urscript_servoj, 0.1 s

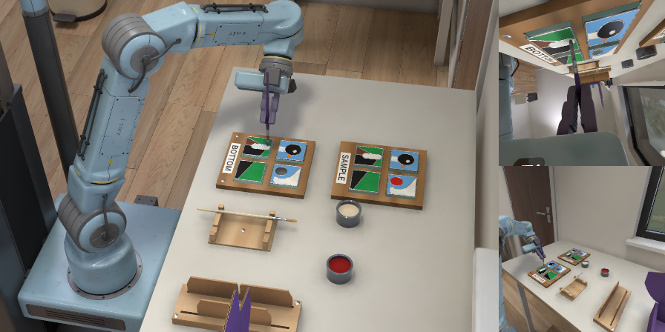R joints -45 17 -3 92 -84 133 83, 407 172 96, 0 -76 -65, 100 1 -1, 6. Torso joints 200. Camera 672 -1070 1193, -17 70 -70, 98 21 -3
servoj([-0.7890, 0.2887, -0.0604, 1.6136, -1.4732, 2.3279, 1.4470])
rq_move(235)
set_torso([0.200])

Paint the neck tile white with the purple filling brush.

servoj([-0.7906, 0.2862, -0.0642, 1.6038, -1.4830, 2.3323, 1.4381])
rq_move(255)
